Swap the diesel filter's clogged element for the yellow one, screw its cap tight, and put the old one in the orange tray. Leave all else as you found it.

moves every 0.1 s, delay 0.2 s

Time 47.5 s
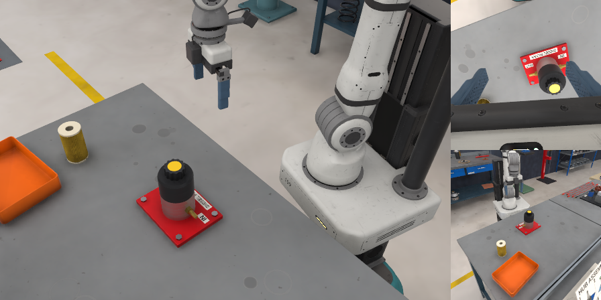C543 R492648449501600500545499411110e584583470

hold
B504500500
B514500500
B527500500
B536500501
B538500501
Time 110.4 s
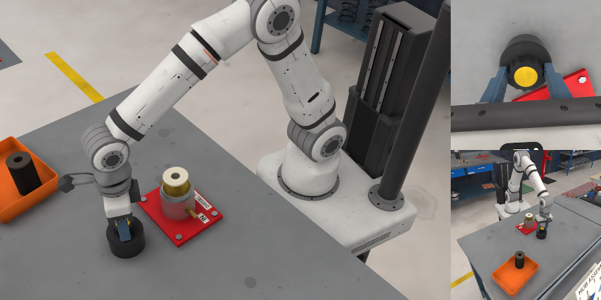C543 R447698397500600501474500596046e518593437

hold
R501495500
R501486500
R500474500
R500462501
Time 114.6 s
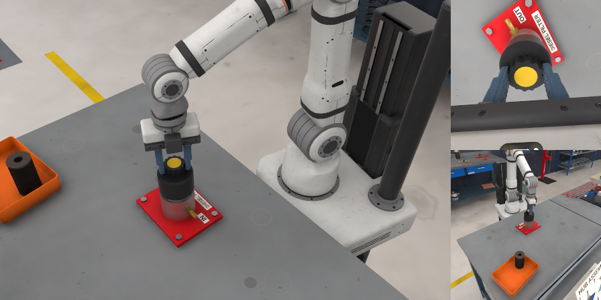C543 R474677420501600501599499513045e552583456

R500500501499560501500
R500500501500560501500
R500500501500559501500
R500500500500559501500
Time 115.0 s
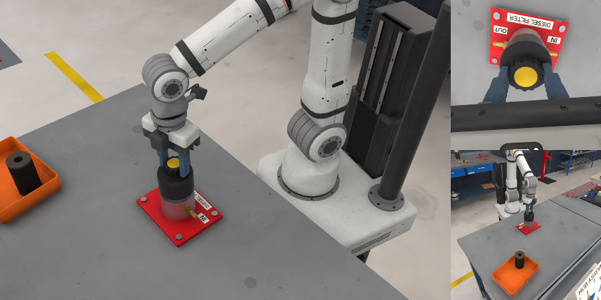C543 R473677420501600500576499435045e552583457

R500500500500559501500
R500500500500560501500
R500500500500560501500
R500500500500560501500
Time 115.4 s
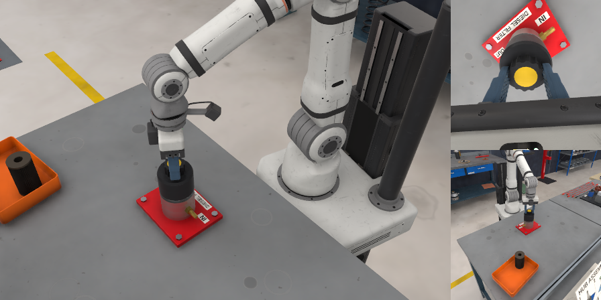C543 R473678421501600500492500400045e552583456

R500500500500559501500
R500500500500559501500
R500500500500559501500
R500500500500560501500
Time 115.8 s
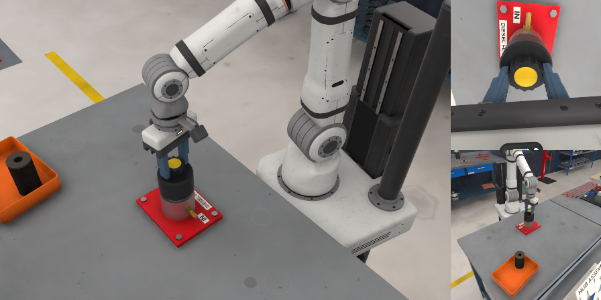C543 R473678421501600500421501439045e552583456

R500500500500560501500
R500500500500560501500
R500500500500559501500
R500500500500558501500
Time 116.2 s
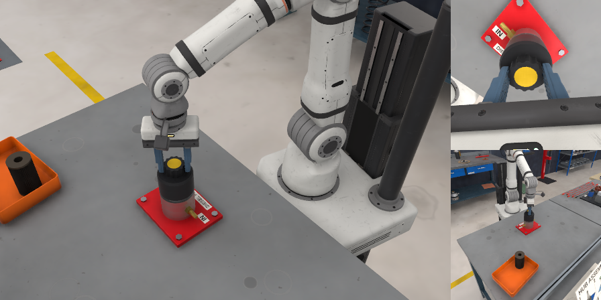C543 R474678421501600500400501508045e552583456

R500500500500553501500
R500500500500534501500
R500500500500514501500
hold
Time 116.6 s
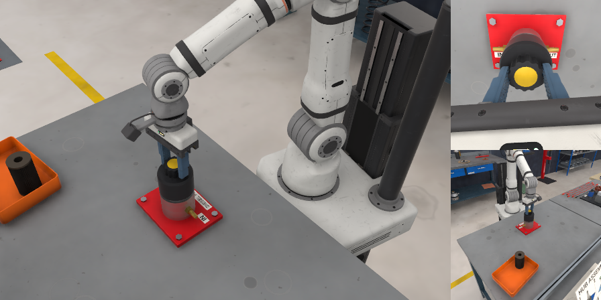C543 R474678421501600500434501575045e552583456

hold
R500500500500500501511
hold
hold
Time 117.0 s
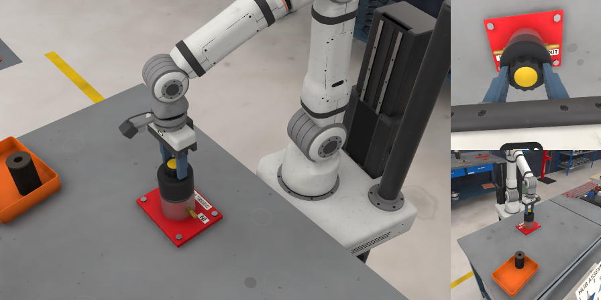C543 R474678421501600500438501578045e552583456

hold
R500500500500496500500
R500500500501478500500
R500500500501458500500
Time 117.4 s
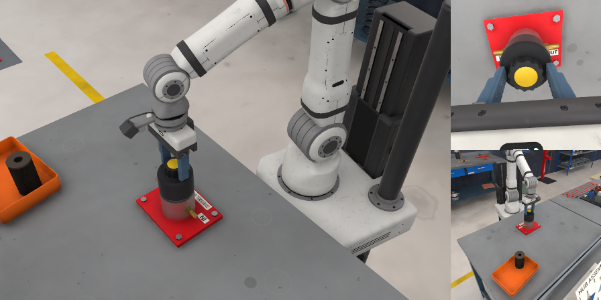C543 R474678421500600500438500578056e552583457

R500499500500445500500
R500499500500442500500
R500499500500441500500
R500500500501441500500
